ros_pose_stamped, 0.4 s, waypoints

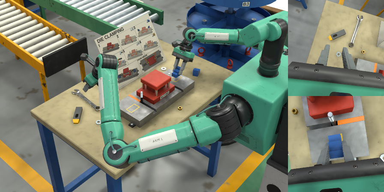R 615 -187 89, -1 46 -89, 100 0 -1, 30. L 694 359 245, 57 6 -82, 10 -99 0, 32. Base. Camera -400 1186 1245, 53 -58 -62, -74 -67 -1
right_pose: {position: {x: 0.6145, y: -0.1865, z: 0.0889}, orientation: {x: -0.688, y: -0.687, z: -0.162, w: 0.172}}
right_gripper: {position: 0.0299}
left_pose: {position: {x: 0.6944, y: 0.3588, z: 0.2454}, orientation: {x: -0.952, y: -0.050, z: -0.301, w: 0.017}}
left_gripper: {position: 0.0323}
base: {forward: 0.0000, left: 0.0000, turn_left: 0.000}

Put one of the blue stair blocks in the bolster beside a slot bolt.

right_pose: {position: {x: 0.6148, y: -0.1855, z: 0.0784}, orientation: {x: -0.689, y: -0.685, z: -0.164, w: 0.169}}
right_gripper: {position: 0.0004}
left_pose: {position: {x: 0.6946, y: 0.3592, z: 0.2450}, orientation: {x: -0.952, y: -0.050, z: -0.301, w: 0.016}}
base: {forward: 0.0001, left: -0.0002, turn_left: 0.000}
